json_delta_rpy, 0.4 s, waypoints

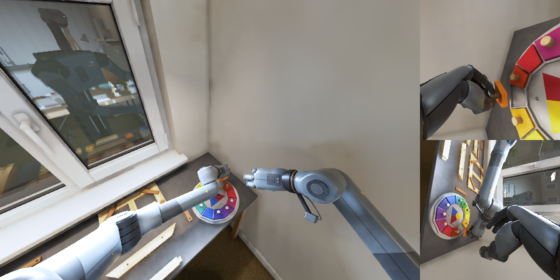R 458 -182 308, 64 -6 -76, 10 99 1, 43, tips 17 17 123, 26 77 125, 6 77 124, -13 41 66. L 649 -60 90, 54 14 -83, -34 94 -6, 3, tips 17 -38 123, 25 -61 124, 6 -54 124, -13 -42 57. Base. Camera 136 1 770, 78 1 -63, 1 -100 0

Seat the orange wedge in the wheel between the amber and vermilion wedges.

{"right": {"position": {"x": -0.3, "y": -0.2, "z": 0.1}, "grip": 0.44, "thumb": {"thumb_x": 0.1, "thumb_y": 0.1, "thumb_z": 0.0}, "index": {"index_x": -0.4, "index_y": -0.5, "index_z": 0.0}, "ring": {"ring_x": -0.1, "ring_y": 0.0, "ring_z": 0.1}}, "left": {"position": {"x": -9.4, "y": -0.8, "z": 0.0}, "rotation": {"roll": -0.4, "pitch": -3.9, "yaw": 16.2}, "grip": 0.00, "thumb": {"thumb_x": 2.0, "thumb_y": -9.6, "thumb_z": -3.0}, "index": {"index_x": -1.0, "index_y": 7.5, "index_z": -2.0}, "middle": {"middle_x": 0.0, "middle_y": 1.1, "middle_z": -0.5}, "ring": {"ring_x": 0.0, "ring_y": -0.5, "ring_z": -0.6}}}
